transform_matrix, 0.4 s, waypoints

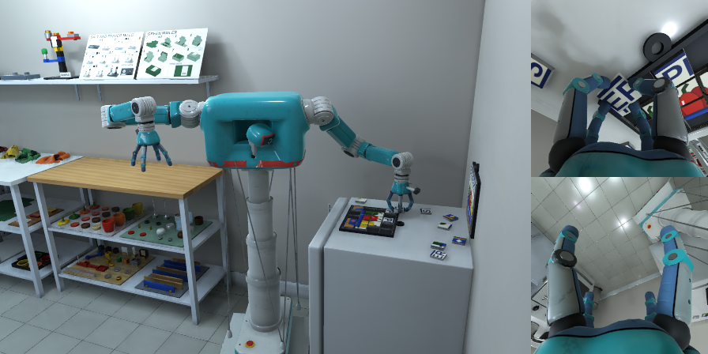R 334 -349 333, 0 0 -100, 0 100 0, 126, tips 0 -73 123, 72 0 123, 0 72 123, -72 0 123. L 41 620 41, 1 0 -100, 99 -17 1, 40, tips 0 25 122, 26 0 123, 0 -28 122, -27 0 123. Base. Camera 1764 307 756, -94 -15 -31, -14 99 -4
right matrix: -1.000 0.000 -0.002 0.334 0.000 1.000 0.000 -0.349 0.002 0.000 -1.000 0.333; gripper: 0.126; thumb: 0.000 -0.073 0.123; index: 0.072 0.000 0.123; middle: 0.000 0.072 0.123; ring: -0.072 0.000 0.123
left matrix: 0.166 0.986 0.009 0.041 0.986 -0.166 0.002 0.620 0.004 0.008 -1.000 0.041; gripper: 0.040; thumb: 0.000 0.025 0.122; index: 0.026 0.000 0.123; middle: 0.000 -0.028 0.122; ring: -0.027 0.000 0.123
base: 0.000 0.000 0.000

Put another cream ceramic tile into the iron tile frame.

right matrix: -1.000 0.000 -0.001 0.334 0.000 1.000 0.001 -0.349 0.001 0.001 -1.000 0.334
left matrix: 0.233 0.972 0.013 0.056 0.972 -0.233 -0.004 0.581 -0.001 0.014 -1.000 0.040; gripper: 0.025; thumb: 0.000 0.017 0.119; index: 0.010 0.000 0.116; middle: 0.000 -0.017 0.118; ring: -0.011 0.000 0.116
